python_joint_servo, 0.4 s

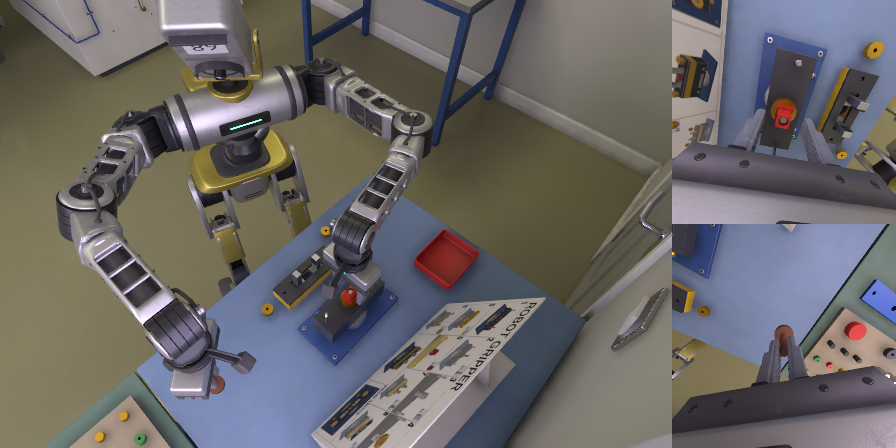R joints 112 24 -114 48 -66 93 -43, 588 -244 193, 0 0 -100, 90 -44 0, 11. L joints 97 17 -91 73 -84 93 -13, 515 63 129, 0 0 -100, -94 -35 0, 52. Torso joints 369. Base. Camera 887 -154 965, -52 26 -81, 44 90 0
right.servo_j([1.953, 0.419, -1.990, 0.838, -1.148, 1.620, -0.755])
right.gripper.move(0.011)
left.servo_j([1.698, 0.301, -1.585, 1.280, -1.463, 1.627, -0.228])
left.gripper.move(0.052)
torso.move(0.369)
base.move(0.000, 0.000, 0.000)

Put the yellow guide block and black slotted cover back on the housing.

right.servo_j([1.952, 0.420, -1.991, 0.840, -1.149, 1.618, -0.754])
right.gripper.move(0.006)
left.servo_j([1.776, 0.326, -1.537, 1.492, -1.386, 1.684, -0.030])
left.gripper.move(0.082)
torso.move(0.370)
